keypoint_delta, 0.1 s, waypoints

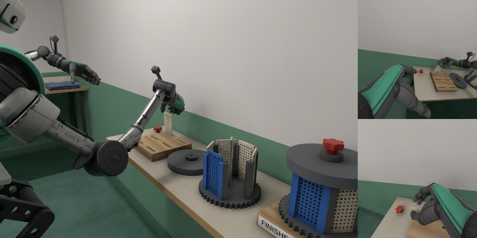R -52 268 1075, -41 68 60, 82 -1 57, 23, tips 15 28 125, 24 65 126, 6 66 125, -10 40 66, -21 39 60. L -413 151 1148, 52 64 -56, -71 -2 -70, 96, tips 15 12 123, 21 -106 124, 4 -106 125, -13 -107 122, -28 -104 102. Base. Camera 413, 0 28 96, 100 1 0

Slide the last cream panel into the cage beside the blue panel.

R500503501506501503494501494t500506500i500494500m500495500r500500499l500500500 L500500500t500500500i500500500m500500500r500500500l500500500 B500500501
